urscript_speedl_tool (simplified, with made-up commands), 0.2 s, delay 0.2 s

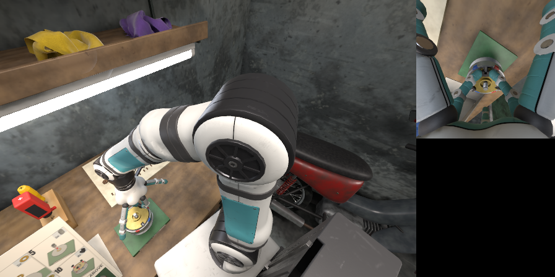R -257 620 266, 0 100 0, 45 0 -89, 151, tips 0 -118 127, 112 -36 129, 9 11 148, -69 95 130, -13 -5 148. Base. Camera 730, 0 71 70, 100 0 0

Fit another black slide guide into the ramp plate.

speedl(in_tool([-0.001, 0.001, 0.004, 0.00, 0.00, 0.00]), a=5)
rq_move(16)
set_thumb([0.000, 0.000, 0.000])
set_index([0.000, 0.000, 0.000])
set_middle([0.000, 0.000, 0.000])
set_ring([0.000, 0.000, 0.000])
set_little([0.000, 0.000, 0.000])
set_base([0.000, 0.000, 0.00])
